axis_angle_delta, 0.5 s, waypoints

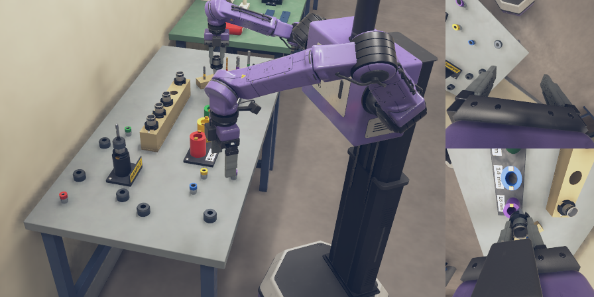R 273 -603 202, 0 0 -100, 94 -34 0, 32. L 514 157 321, 0 0 -100, 0 100 0, 94. Base. Camera 869 1126 1125, -27 -75 -60, -94 33 1

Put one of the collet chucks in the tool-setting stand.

right position: -3.0 0.1 -5.8; rotation: 0.00 0.02 1.00 9.6; gripper: 2.1
left position: 0.0 0.0 0.0; rotation: 0.24 -0.97 -0.02 0.1
base: 0.0 0.0 0.0
